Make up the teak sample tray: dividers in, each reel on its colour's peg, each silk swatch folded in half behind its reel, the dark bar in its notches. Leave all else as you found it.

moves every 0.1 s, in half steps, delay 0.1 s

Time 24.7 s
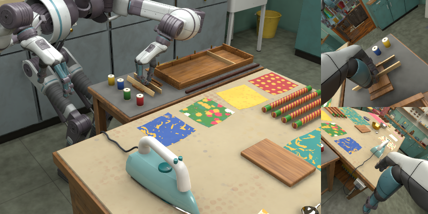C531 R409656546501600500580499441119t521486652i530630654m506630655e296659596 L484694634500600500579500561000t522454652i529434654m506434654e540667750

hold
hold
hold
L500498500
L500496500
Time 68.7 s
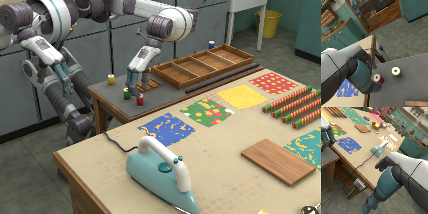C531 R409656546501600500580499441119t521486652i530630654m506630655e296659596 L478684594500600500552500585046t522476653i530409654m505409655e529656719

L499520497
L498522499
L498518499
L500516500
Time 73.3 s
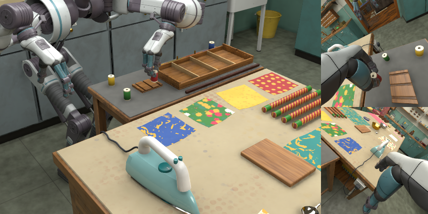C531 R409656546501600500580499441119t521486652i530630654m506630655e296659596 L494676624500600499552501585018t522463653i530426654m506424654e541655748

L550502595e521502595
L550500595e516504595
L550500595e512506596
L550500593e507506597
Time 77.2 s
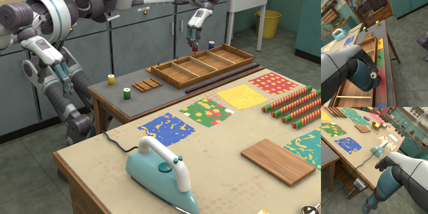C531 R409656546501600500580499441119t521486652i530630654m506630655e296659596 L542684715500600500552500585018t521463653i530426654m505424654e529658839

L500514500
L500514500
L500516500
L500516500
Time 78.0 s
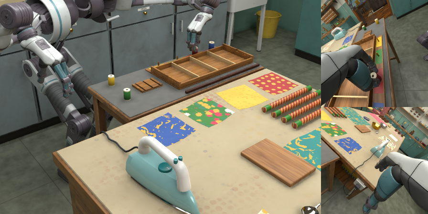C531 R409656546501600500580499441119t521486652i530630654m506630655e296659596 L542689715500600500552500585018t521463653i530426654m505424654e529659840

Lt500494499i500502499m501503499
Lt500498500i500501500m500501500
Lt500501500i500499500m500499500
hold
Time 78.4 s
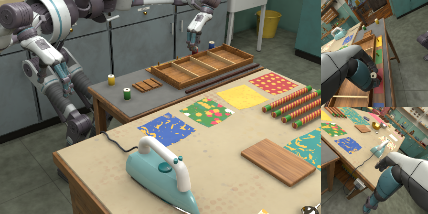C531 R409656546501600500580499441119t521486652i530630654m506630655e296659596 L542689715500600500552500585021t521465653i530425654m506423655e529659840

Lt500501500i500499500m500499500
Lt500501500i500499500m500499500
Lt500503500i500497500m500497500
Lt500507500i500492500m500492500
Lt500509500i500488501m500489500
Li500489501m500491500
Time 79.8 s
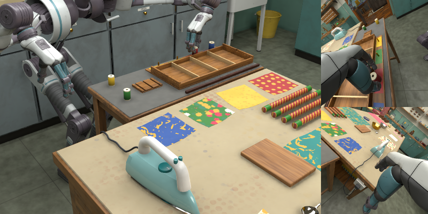C531 R409656546501600500580499441119t521486652i530630654m506630655e296659596 L542689715500600500552500585044t521475653i530410655m505410655e529659840

L498478499
L497470497
L492468487
L485470474e514490475
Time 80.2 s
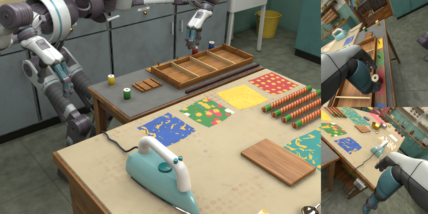C531 R409656546501600500580499441119t521486652i530630654m506630655e296659596 L541683714500600500552500585045t521475653i530409655m505409655e530658838

L472478456e520492462
L460484439e526498451
L451494424e530506438
L447496416
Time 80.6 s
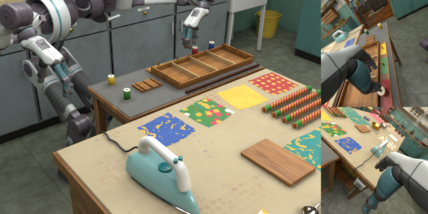C531 R409656546501600500580499441119t521486652i530630654m506630655e296659596 L533680703500600500552500585045t521475653i530409655m505409655e535658828

L443498413
L441498414
L441498413e525502414
L443498413e522498415
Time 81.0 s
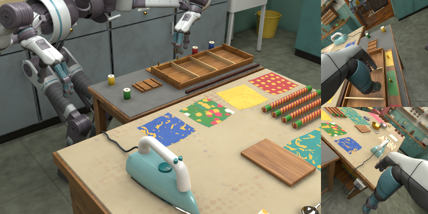C531 R409656546500600500580499441119t521486652i530630654m506630655e296658596 L522679685500600500552500585045t521475653i530409655m505409655e541659811

L443498413e519498412
L443498413e516500409
L443498413e512498407
L443498413e509498404
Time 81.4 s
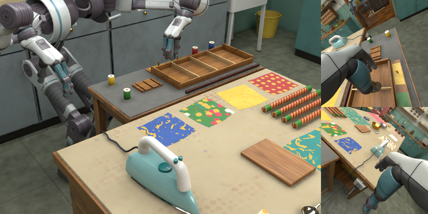C531 R409656546500600500580499441119t521486652i530630654m506630655e296658596 L510679666500600501552500585045t521475653i530409655m505409655e544659792

L443498413e505496403
L443498413e501496404
L443498413e498494407
L443498415
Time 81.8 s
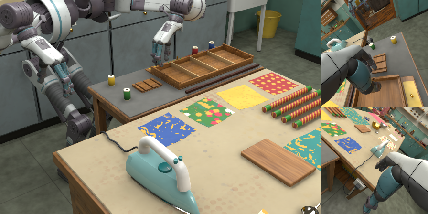C531 R409656546500600500580499441119t521486652i530630654m506630655e296658596 L498678648500600501552500585045t521475653i530409655m505409655e545657772

L443498413
L443498413
L443498413e481488406
L443500415e478486409
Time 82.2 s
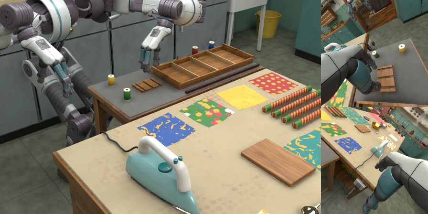C531 R409656546500600500580499441119t521486652i530630654m506630655e296658596 L486678630499600501552500585045t521475653i530409655m505409655e542656751

L445500420e476488415
L447504427
L454506439498500499500
L459510451
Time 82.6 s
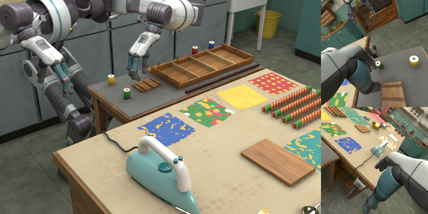C531 R409656546501600500580499441119t521486652i530630654m506630655e296659596 L475679615500600501553500585045t521475653i530409655m505409655e537654735

L461514463
L463516470
L466516475e486498471
L471514478
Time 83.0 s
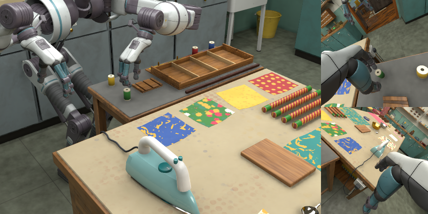C531 R409656546501600500580499441119t521486652i530630654m506630655e296659596 L468682608500600500552500585045t521475653i530409655m505409655e533655727

L478510485
L488506492
L495502496
hold
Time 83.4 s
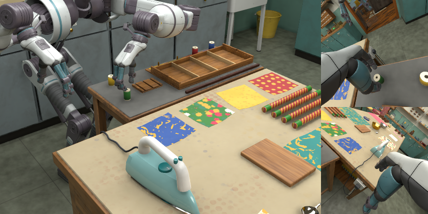C531 R409656546501600500580499441119t521486652i530630654m506630655e296659596 L464683606500600500552500585045t521475653i530409655m505409655e532655724

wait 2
L500502500
L501506498
L501510498
L501516498
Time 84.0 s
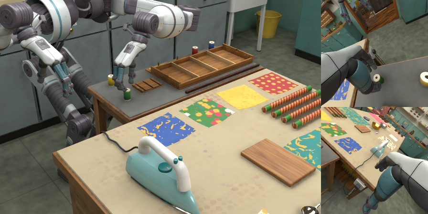C531 R409656546501600500580499441119t521486652i530630654m506630655e296659596 L464684606500600500552500585045t521475653i530409655m505409655e532656724

L501520498
L501522498
L500520500
L500518500
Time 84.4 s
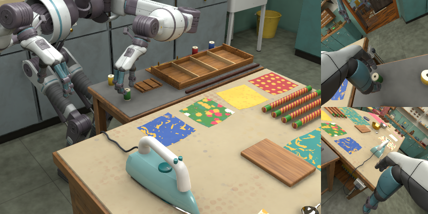C531 R409656546501600500580499441119t521486652i530630654m506630655e296659596 L465688605500600500552500585045t521475653i530409655m505409655e532659724

L500512500
L500508500
hold
hold
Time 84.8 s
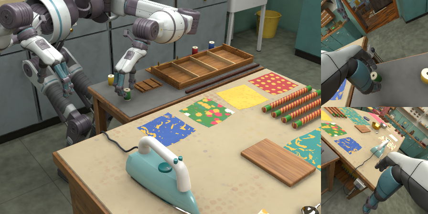C531 R409656546501600500580499441119t521486652i530630654m506630655e296659596 L464690605500600500552500585045t521475653i530409655m505409655e531660724

hold
Lt500496500i500505500m500504500
Lt500494500i500506500m500506500
Li500506500
Lt500495500i500507500m500506500
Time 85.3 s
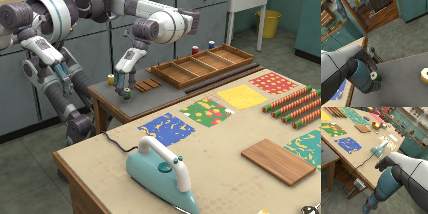C531 R409656546501600500580499441119t521486652i530630654m506630655e296659596 L465690605500600500552500585035t521470653i530415655m505414655e532660724

Lt500496500i500506500m500506500
Lt500496500i500507500m500506500
Lt500496500i500507500m500506500
Lt500496500i500507500m500506500
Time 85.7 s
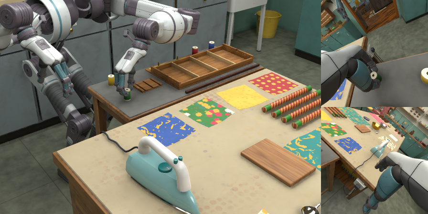C531 R409656546501600500580499441119t521486652i530630654m506630655e296659596 L465690605500600500552500585024t521466653i530423655m506421655e532660724

Lt500501500i500502500m500506500
Lt500501500i500501499m500506500
Lt501496499i500505498m500501499
Lt501490498i499508498
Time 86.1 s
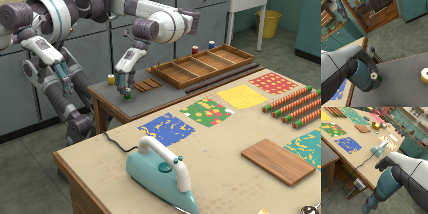C531 R409656546501600500580499441119t521486652i530630654m506630655e296659596 L465690605500600500552500585021t521468654i530425655m505427655e531660724

Lt501489498m500500499
Lt501489498m501502499
Li500507498
Li500508498
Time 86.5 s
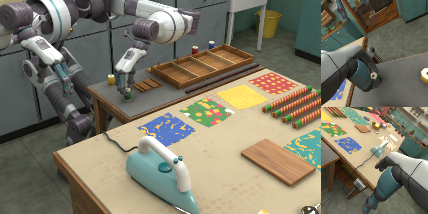C531 R409656546501600500580499441119t521486652i530630654m506630655e296659596 L464690605500600500552500585020t521465653i530425655m506425655e531660724

Lm500503499
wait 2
L500498500t501489497
L500494500
L500486500t501488497i500508497
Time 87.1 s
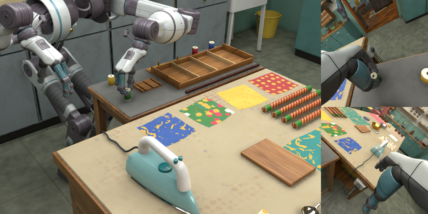C531 R409656546501600500580499441119t521486652i530630654m506630655e296659596 L465690605500600500552500585019t521465653i530426655m506425655e532659724

L500480500i500509497
L501468503
L504460508e503472503
L510454516i499509497m500504498
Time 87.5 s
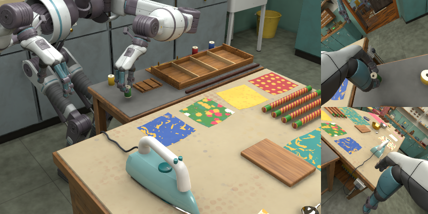C531 R409656546501600500580499441119t521486652i530630654m506630655e296659596 L465685606500600500552500585019t521465653i531426655m506425655e532656724

L516456528
L527468546t502487497
L538478564
L550490581e533500582
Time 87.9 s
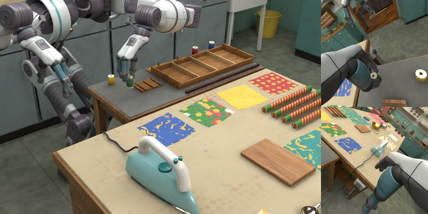C531 R409656546501600500580499441119t521486652i530630654m506630655e296659596 L469677613500600499552500585019t521465653i530426655m505426654e536653733

L554494590e534502592
L555498593e531506596
L555500593e526510598
L557500593e522508603
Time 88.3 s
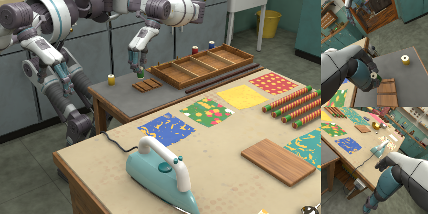C531 R409656547501600500580499441119t521486652i530630654m506630655e296659596 L480676631500600499552501585019t521465653i530426655m505426654e542655753

L557500593e516508602
L555500593e513508600
L555498593e508506601
L555500593e503506604
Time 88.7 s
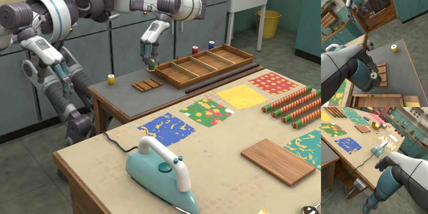C531 R409656546501600500580499441119t521486652i530630654m506630655e296659596 L491675650500600499552501585019t521465653i530426655m505426654e545656775

L557500593e498504606
L557500593e494502607
L557500593e489502601
L555500593e485502602
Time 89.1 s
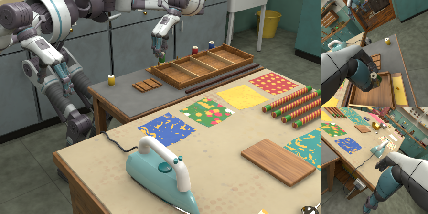C531 R409656546501600500580499441119t521486652i530630654m506630655e296659596 L502675669500600499552501585019t521465653i530426655m505426654e544657797

L554500590e481500601
L551502585e478498590
L546506575e477498579
L536512559
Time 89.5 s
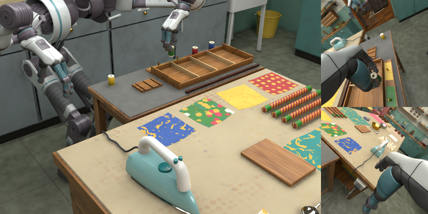C531 R409656546501600500580499441119t521486652i530630654m506630655e296659596 L513676688500600499552501585019t521465653i530426655m505426654e540657816

L527514542
L519518527
L513518519
L507514513
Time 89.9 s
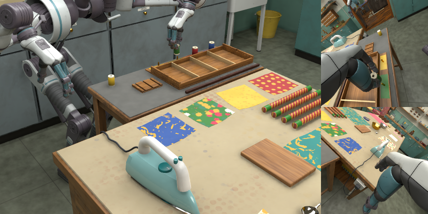C531 R409656546501600500580499441119t521486652i530630654m506630655e296659596 L518679696500600499552501585019t521465653i530426655m505426654e537658824

L504508508
hold
hold
hold
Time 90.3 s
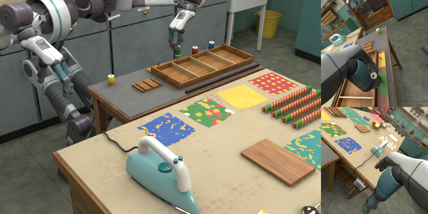C531 R409656546501600500580499441119t521486652i530630654m506630655e296659596 L519680697500600500552500585019t521465653i530426655m505426654e536659825

L500502500
L500504500501500503500
L500504500501500504500
L502504501499500504500
L502506501
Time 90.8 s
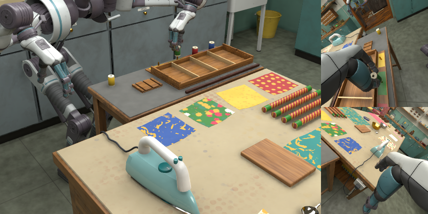C531 R409656546501600500580499441119t521486652i530630654m506630655e296659596 L519681697498600500552501585019t521465653i530426655m505426654e536659825

L500508500
L500508500
L500510500
L500510500
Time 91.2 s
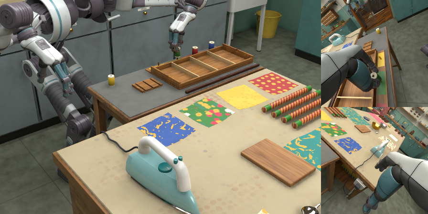C531 R409656546501600500580499441119t521486652i530630654m506630655e296659596 L519683697498600500552502585019t521465653i530426655m505426654e536660825

L500510500
L500512500
L500514500
L500516500
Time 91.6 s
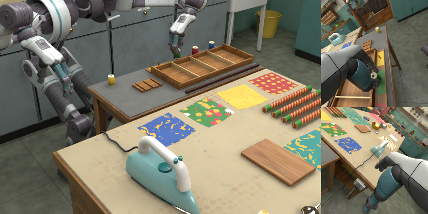C531 R409656546501600500580499441119t521486652i530630654m506630655e296659596 L519685697498600500552502585019t521465653i530426655m505426654e536661826

L500514500
L500514500
L500512500
L500508500
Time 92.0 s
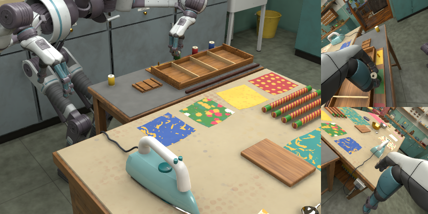C531 R409656546501600500580499441119t521486652i530630654m506630655e296659596 L519688697498600500552502585019t521465653i530426655m505426654e535662826

L500504500
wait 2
Lt501490498i499507498m500502499
Lt500497500i500502500m500501500
Lt500501500i500499500m500499500
hold
Lt500501500m500499500
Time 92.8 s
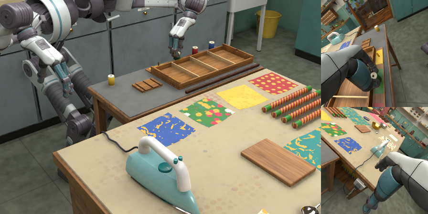C531 R409656546501600500580499441119t521486652i530630654m506630655e296659596 L519689697498600499552502585021t521467654i530425655m505425655e535662826

Li500499500m500499500
Lt500503500i500497500m500497500
Lt501506499i500491499m500490499
Lt501508500i500487499m500488500
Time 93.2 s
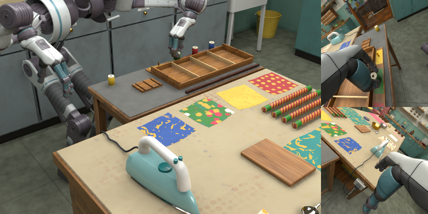C531 R409656546501600500580499441119t521486652i530630654m506630655e296659596 L519689697498600500552502585025t521468653i530423655m505422654e535662826

Lt500508500i500488500m500489500
Lt500504500
Lt500501500i499498500
Lt500498500
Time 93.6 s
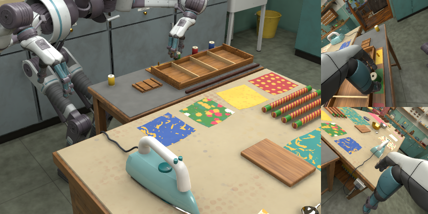C531 R409656546501600500580499441119t521486652i530630654m506630655e296659596 L519689697498600500552502585046t521476653i530410655m505410654e535662826

hold
hold
L500496500t500501500i500499500m501499500
L500488500t500501500
L498478499e503488497
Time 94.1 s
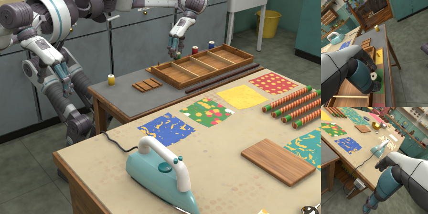C531 R409656546501600500580499441119t521486652i530630654m506630655e296659596 L519688697498600499552502585045t521475653i530409655m506409654e535662826

L495472496e505484491
L485468489
L473468479
L456476465
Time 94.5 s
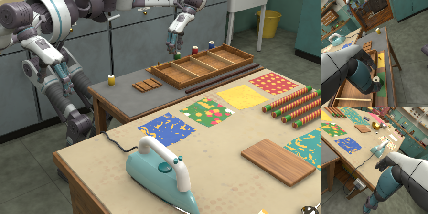C531 R409656547501600500580499441119t521486652i530630654m506630655e296659596 L516681695498600499552502585046t521475653i530409655m506409654e537659823

L442484450
L429492440e523496427
L420496435e523494421
L416496434e521496414
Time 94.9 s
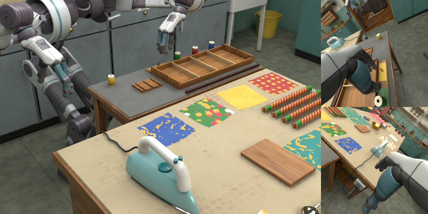C531 R409656546500600500580499441119t521486652i530630654m506630655e296658596 L502679684498600500552501585046t521475653i530409655m506409654e541659809

L417496432498500499500e519498407
L418496433499500497500e515496404
L416498434e512494401
L417496432e507492397
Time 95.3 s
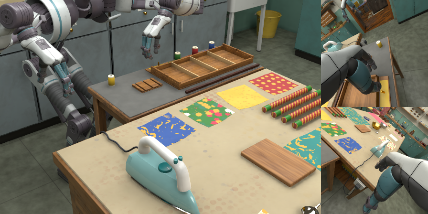C531 R409656546500600499580499441119t521486652i530630654m506630655e296658596 L485678670499600500552500585046t521475653i530409655m506409654e545658789

L417498432e503492396
L417496432498500499500e498490393
L418498434e493490395
L422500436e488490398
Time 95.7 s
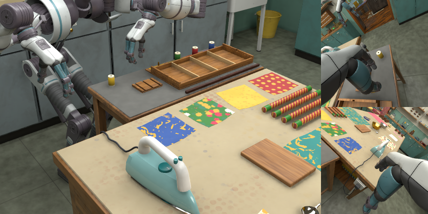C531 R409656546500600500580499441119t521486652i530630654m506630655e296658596 L468678656500600501552500585046t521475653i530409655m506409654e545655766

L427500439498500499500e487490408
L436506449
L446510458
L454516465
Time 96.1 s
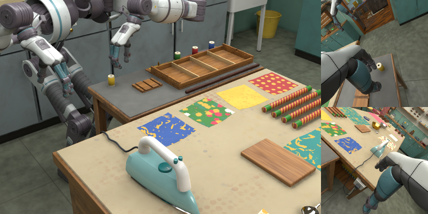C531 R409656546501600500580499441119t521486652i530630654m506630655e296659596 L454679644500600501552499585046t521475653i530409655m506409654e541654749

L460516468
L465514472
L469514478
L478512485
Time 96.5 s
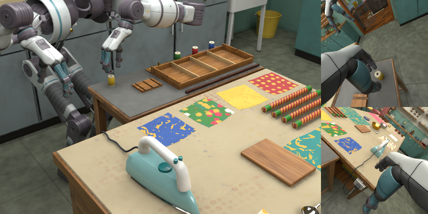C531 R409656546501600500580499441119t521486652i530630654m506630655e296659596 L447682639500600500552500585046t521475653i530409655m506409654e539655740

L487506489
hold
hold
hold
L500504500
